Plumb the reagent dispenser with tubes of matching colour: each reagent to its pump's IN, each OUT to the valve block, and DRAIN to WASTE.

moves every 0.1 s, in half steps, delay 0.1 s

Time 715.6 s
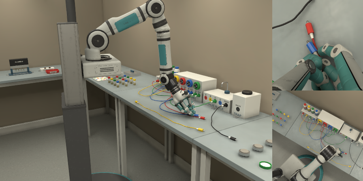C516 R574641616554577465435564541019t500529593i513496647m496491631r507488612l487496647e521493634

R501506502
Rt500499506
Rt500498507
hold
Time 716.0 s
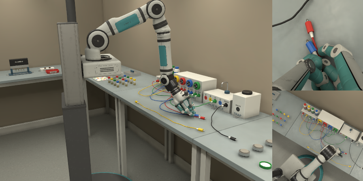C516 R574642616554577465435564541019t500530595i513496647m496491631r507488612l487496647e521494634

R499500498t500498506i496501500l504501500
hold
Rt500498505
Rt500498504i496501499l503501499
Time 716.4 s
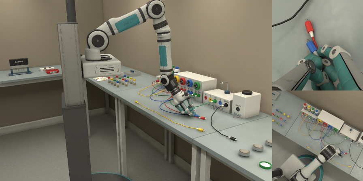C516 R574642616554577465435564541019t500530593i510497647m496491631r506488612l489496647e521494634

Rl503501499
Rt500498505i496501499
Rl504501500
Rt500498506
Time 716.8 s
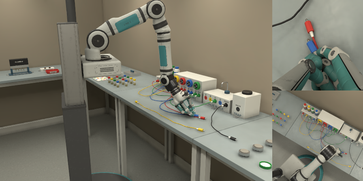C516 R574642616554577465435564541019t500530594i509497647m496491631r507488612l490497648e521494634

Rt500498506i496500499
Rt500498506l507501497
Ri495500499
hold
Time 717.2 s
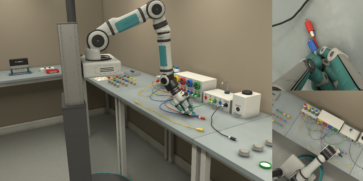C516 R574642616554577465435564541019t500530594i509497648m496491631r507488612l490497648e521494634

hold
hold
R499498498
R499496498
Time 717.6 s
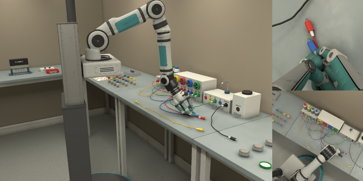C516 R574642616554577465435564541019t500530594i509497648m496491631r507488612l490497649e521494634

R499494498
R499492498
R499490498
R499488498
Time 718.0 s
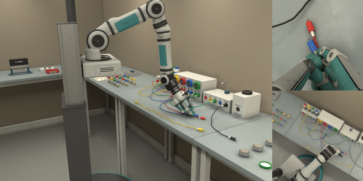C516 R574640616554577465435564541019t500530595i509497648m496491631r507488612l490497649e521493634

R499486498
R497486499
hold
R499496498
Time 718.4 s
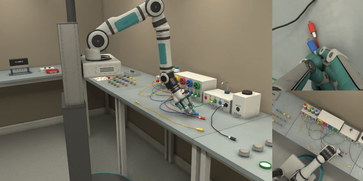C516 R574638616554577465435564541019t500530593i509497648m496491631r507488612l490497649e520490634

hold
hold
R501492497499498505500
R502484499497494511500
R509476504495490519500
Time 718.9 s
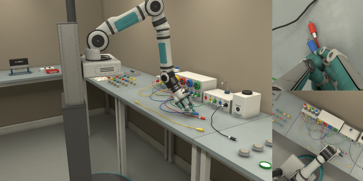C516 R574637616552578465432562539019t500530594i509497648m496491631r507488612l490497649e519489633

R516476507495486524500
R527478510499480526500
R533482513504478526500
R539484514511474522500
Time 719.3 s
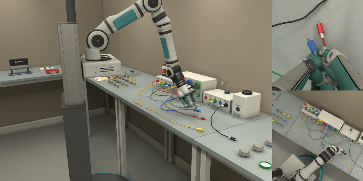C516 R580633619540588472416547527019t500530593i509497648m496491631r506488613l490497649e517484631

R540488516515470517500
R539488514517466509500
R539488514518464503500
R538490512516464500500
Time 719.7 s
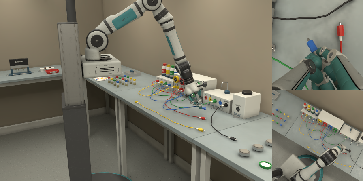C516 R588631622539592490409540513019t500530594i509497648m496491631r507488612l490497649e517483625

R539492514517466497500
R537492515516466495500
R536494514515466491500
R535498512513466487500
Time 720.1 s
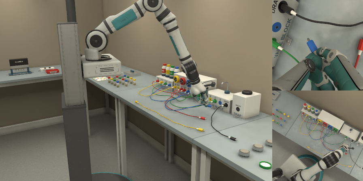C516 R597630627542590513410544492019t500530594i509497648m496491631r507488612l490497649e518485619

R537500511514468485500
R532504514512470481500
R529506513510472478500
R526506512506478478500
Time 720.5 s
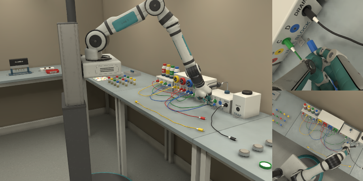C516 R605631630550582530420556478019t500530594i509497648m496491631r507488612l490497649e521491615

R521506508504482479500
R513504506501488483500
R509502504500492488500
R502500503500496493500
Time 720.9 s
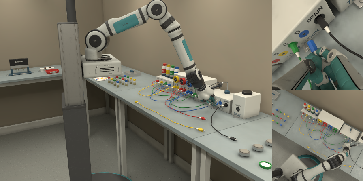C516 R608632631555576534428564472019t500530594i509497648m496491631r507488612l490497649e523495614

hold
hold
hold
hold
hold
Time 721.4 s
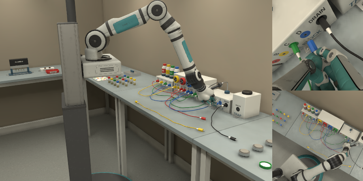C516 R608632632556575535429565472019t500530594i509497648m496491631r507488612l490497649e523495613

R498498501
hold
R498498501
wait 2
R502498503497496502500
R508498505495492503500
R510498506
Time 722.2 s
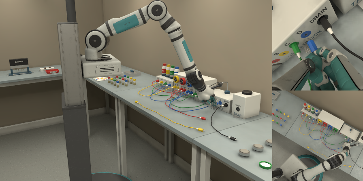C516 R609632633554577535429564469019t500530594i509497648m496491631r507488612l490497649e524496614

R508498505
R508498505
R508498505501500497500
R508498505507500489500
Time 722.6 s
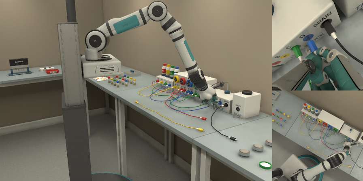C516 R611632634554577535430564468019t500530594i509498648m496491631r507488612l490498648e524497615

R509498507513500478500
R513500506517500469500i502497500l500498499
R516498507516500467500i502494501l499495500
R512496505510500478500i502491501l498492501
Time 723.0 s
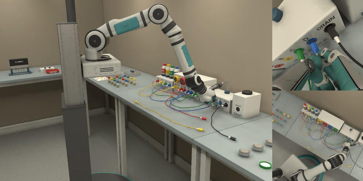C516 R613632635566562542443578475019t500530595i509502647m496491631r507488612l491501647e526502612

R509494504506500490500i501493502
Rl498493502
Rt500498505i502494502
R509496507501500497500t500498507r506495482
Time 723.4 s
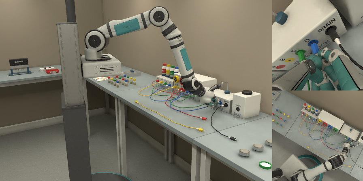C516 R613632635569559543446581477019t500530593i509502647m496492631r506488613l490501647e526503612

R511498507506500490500
R514498508509500483500
R517498509511500479500i503492503r506495482
R518496510511500479500
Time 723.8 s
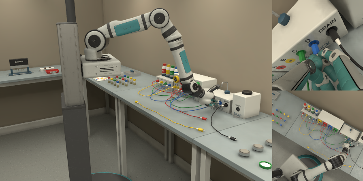C516 R613632635574549546454587482020t500530594i509504646m496491631r507488611l490503646e527507611

R518496510507500484500i501492502l500492502
hold
hold
hold
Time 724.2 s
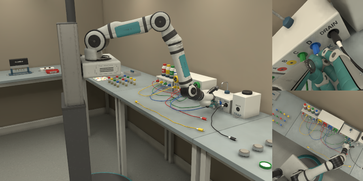C516 R614632635576545547458589483020t500530593i509503646m496491631r507488611l490502646e528509610

R513494506
R511494507500500500500t500497505r503498493
R504496502496500509500i500495501l500495501
R495498499491500517500t500497506i500496501
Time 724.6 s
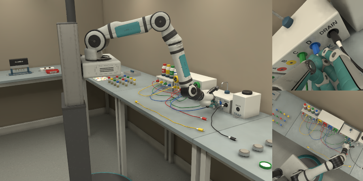C516 R614632635575548546455587482019t500530592i510502647m496491631r507488611l490501647e528508611

R493498497491500512500r503498493
Rt500498507i499500499l501499500
Rt500499507i498501499
hold
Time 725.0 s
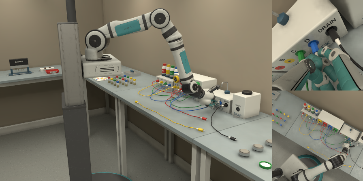C516 R613632635572554544450584479019t500530594i510500647m496491631r507488611l489498648e527505611

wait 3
R499498498t500497505i499500500l501500500
Ri499499500r503498493l501499500
Ri499498500l501498500
Rt500498506i500497500l501497500
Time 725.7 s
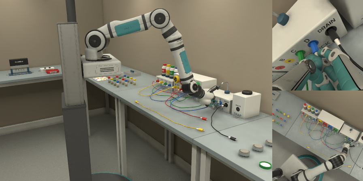C516 R613632635572554544450584479019t500530593i510498648m496491631r507488611l489497648e527505611

Rt500498507l500497500
Ri504500500l496499500
Rt500498507r503498493l496500500
Ri504500500l496501500
Rl498500500
R497498499t500498505i502498500r504498493l499499499
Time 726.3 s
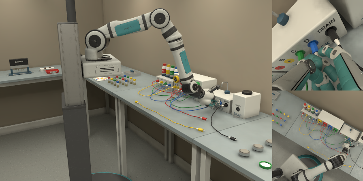C516 R613632635572554544450584479019t500530593i514497647m496492631r507488612l485497647e527505611

Rt500497505i502498500l499498499
Ri501498500
Rl500499500
Rl500499500
Rt500498507
Ri500499499
Rt500499508
hold
R491490496502500503500t500498506i501500500r506495482
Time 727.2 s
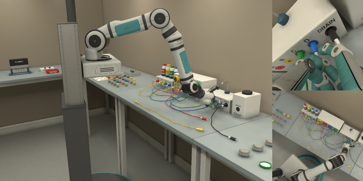C516 R613632635572554544450584479019t500530594i515495646m496492631r507488612l485495647e527505611

R478478487502502508500
R465468481506508518500
R456462477509516532500
R451464476512524544500r505495482
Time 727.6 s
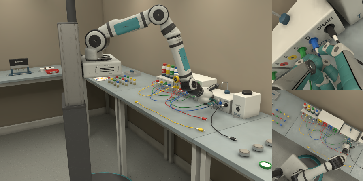C516 R608628632568559543441580484019t500530593i515495646m496491631r507488611l485495647e523496610

R446474476511530549500
R440486477508536549500
R434494479503538547500
R432500480498540543500
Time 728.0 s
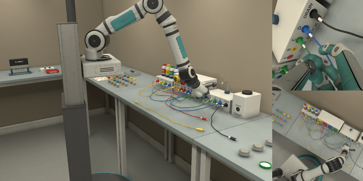C516 R595624627554577534417555507020t500530593i515495647m496491630r507488610l485495647e516483611

R435504481495542538500t500498507
R432508484492544533500
R429508482487548529500
R422508482480550526500
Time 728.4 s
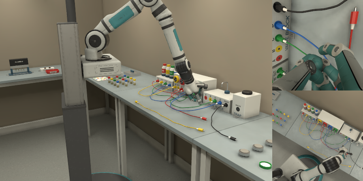C516 R579626622538592513412531536020t500531593i515495647m496491630r507488610l485495647e512476616

R418510479477552523500
R417514482475552517500
R427514483476544510500
R431512483474540504500
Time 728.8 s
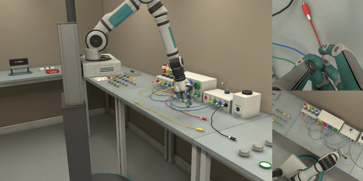C516 R565628618527596489423528558020t500531593i515495647m496491630r507488610l485495647e509473624

R436510482477536500500r505495483
R436512482475532494500
R431512483472530489500
R431516483472528484500
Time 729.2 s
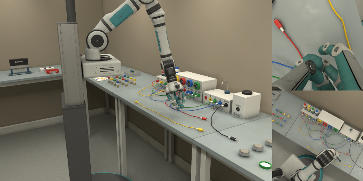C516 R551630614523591465440541569020t500531592i515495647m496491630r507488610l485495647e510475632

R434524479474524480500
R442528481480518477500
R459528485485512479500
R476522491491506485500
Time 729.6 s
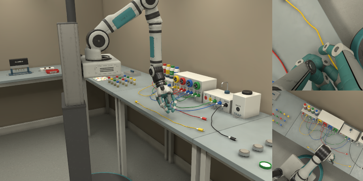C516 R538635610529580447459560568020t500531593i515495647m496491630r507488610l485495647e514485642

R489512493
hold
R498498497500502500500
R499498498
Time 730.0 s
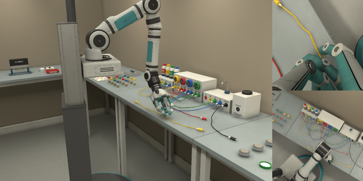C516 R536637609531577444463564567020t500531592i515495647m496491630r507488610l485495647e516487643

hold
R499504498
R502516499
R507526503
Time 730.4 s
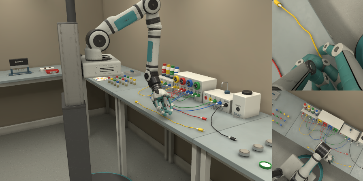C516 R537638609531577444463564567020t500531593i515495647m496491630r507488610l485495647e516489644

R517524509
R525516515
R537506522
R545500529
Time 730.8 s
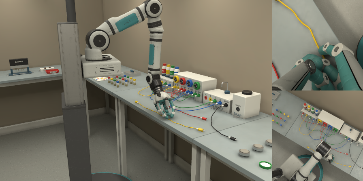C516 R541642611531576443463564567020t500531593i516495647m496491630r507488610l485495647e518493646

R548498530
R547500528
R547500528
R540498525
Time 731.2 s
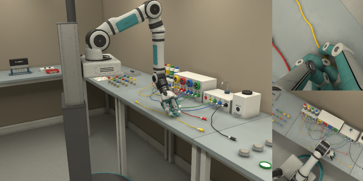C516 R551642618531576443463564567020t500531592i516495647m496491630r507488610l485495647e518494648

R524496513
R509492499
R501480486
R499472479
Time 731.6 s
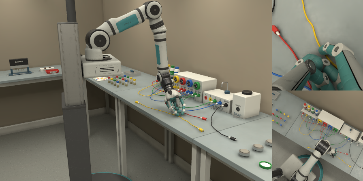C516 R556641620531577444463564567020t500531593i516495647m496491630r507488610l485495647e517493647

R504470484
R506476487
hold
R501496497
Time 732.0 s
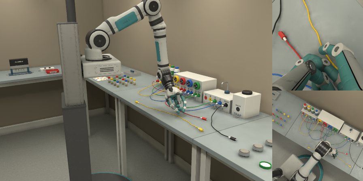C516 R557636617531577444463564567020t500531592i516495647m496491630r507488610l485495647e516489645

hold
hold
hold
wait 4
R502478496500494500500
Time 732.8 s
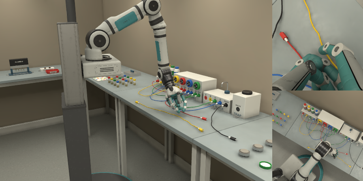C516 R557636617531577444463564567020t500531592i516495647m496491630r507488610l485495647e516489645

R511458496502486499500
R545458494503480498500
R583474490502476496500
R593502484501476497500
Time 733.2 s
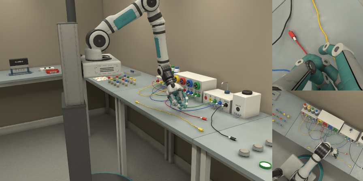C516 R564629617538577448457564564020t500531593i516495647m496491630r507488610l485495647e514483640

R578524479498478501500
R550532479498484501500
R526528482498490501500
R508518490
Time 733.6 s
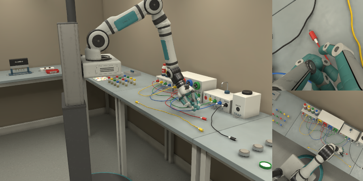C516 R579635612544577453447564556020t500531592i516495647m496491630r507488610l485495647e519490635

hold
hold
hold
R506504490t500497506r503498494
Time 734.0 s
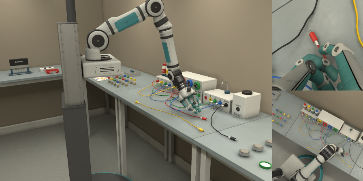C516 R580636612545576453447564555020t500531593i516495647m496491630r507488610l485495647e520491635

R514510480t500497507
R519518473
R519520473r503498494
R512520481r503498494
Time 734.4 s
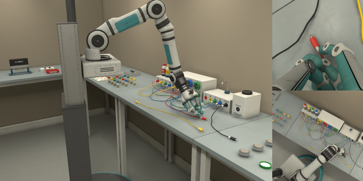C516 R583639607544577453447564555020t500530593i516495647m496491631r507488611l485495647e522495631

R505518492t500497505r503498494
R501510497r503498494
hold
hold
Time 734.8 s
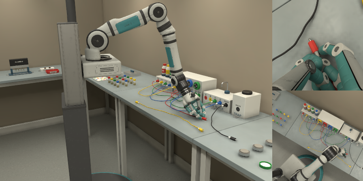C516 R584642606545577454447564555019t500530592i516495647m496491631r507488611l485495647e524497631

hold
Rt500498507i497501500l503501500
Rt500498507
Rt500498508
Rt500498507i497501500l503501500
Ri497501500l503501500
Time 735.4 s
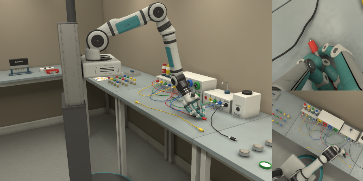C516 R584642606545577454447564555020t500530593i513496647m496491631r507488612l487496647e524497631

Rt500498505i497501500r503498494
Rt500497505i497501500l503501500
Ri497501500l503501500
Ri497501500
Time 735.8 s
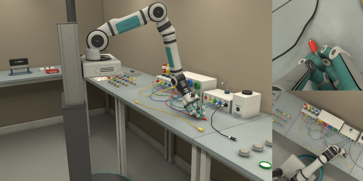C516 R584642606545577454447564555019t500529592i510497647m496491631r507488612l490497648e524497631

Ri497501499l504501498
Rt500498507i496501498l505502497
Ri494501497l506502497
Rt500499507i494500497l507502496
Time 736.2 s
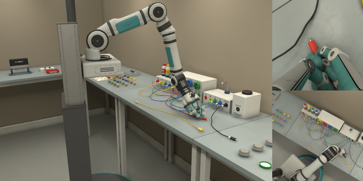C516 R584642606545576453447564555020t500529593i509498647m496491631r507488611l491498647e524497631

R499498498t500499507i493500497l507501496
R499496498l507500496
R499494498t500497505i493499496
R497492499
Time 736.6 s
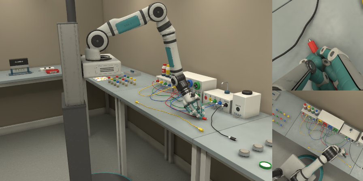C516 R584641606545577454447564555020t500530593i509498648m496491631r507488612l491498647e524497631

R497492499
R499490498
R499486498
R499486498
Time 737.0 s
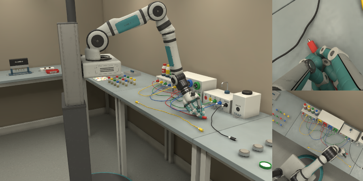C516 R584640606545577454447564555019t500529592i509497647m496491631r507488612l490498647e523495631

R498490501
hold
R499498498
hold
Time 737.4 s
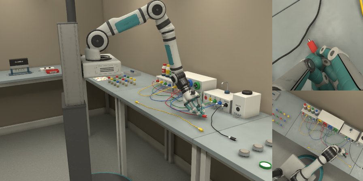C516 R584638607545577454447564555019t500529592i509496647m496491631r507488612l490497647e522494631

hold
R491498496500504500500
R479496492500510500500
R467494487500518500500
